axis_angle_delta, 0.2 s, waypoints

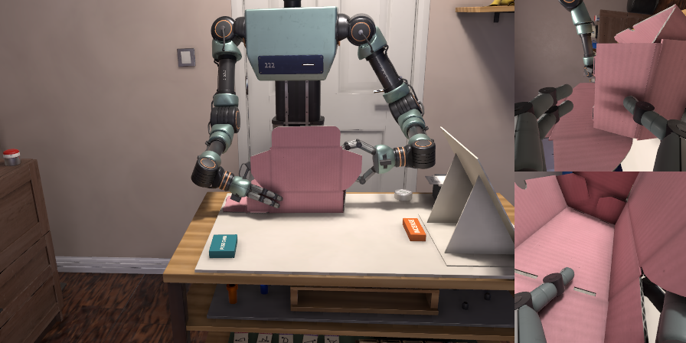R 479 -5 38, -11 90 -41, 89 28 36, 65, tips 0 -42 142, 12 41 143, -12 40 143. L 407 200 142, 12 -99 -12, -1 12 -99, 64, tips 0 38 141, 12 -43 145, -12 -43 145. Base. Camera 1827 218 592, -93 -19 -32, -19 98 -3

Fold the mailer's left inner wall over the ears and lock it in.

right position: -0.2 -0.1 -1.0; rotation: -0.21 -0.98 0.01 1.7; gripper: 6.9; thumb: 0.0 -0.6 0.1; index: 0.0 -0.5 -0.1; middle: 0.0 0.0 0.0
left position: 0.1 0.2 -2.7; rotation: 0.97 0.22 0.11 4.5; gripper: 6.5; thumb: 0.0 0.2 0.1; index: 0.0 -0.1 0.1; middle: 0.0 0.0 0.0
base: 0.0 0.0 0.0
